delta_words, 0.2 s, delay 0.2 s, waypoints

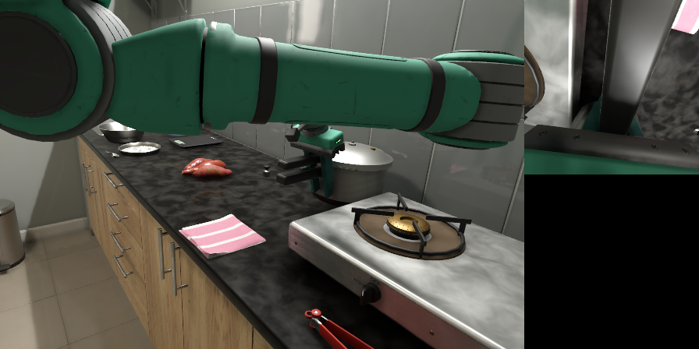R 164 320 834, 22 95 20, -67 0 74, 32. Camera 1256, 1 32 95, 100 -4 0

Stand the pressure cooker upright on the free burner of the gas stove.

R left 7 up 38 near 5 tipaway 1 tipright 1 close 10
